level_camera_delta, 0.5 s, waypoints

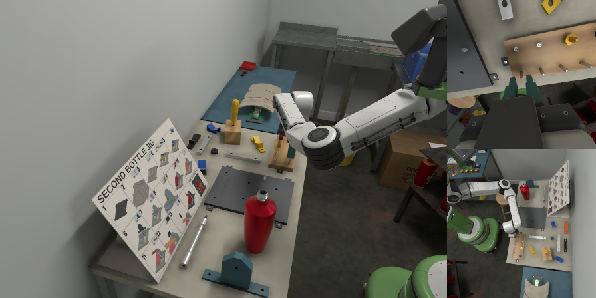R 302 723 1035, 0 100 -1, 29 0 96, 22. Base. Camera 797, 2 57 82, 100 -4 0

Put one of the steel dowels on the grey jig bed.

R500531498500501501500 B500500500
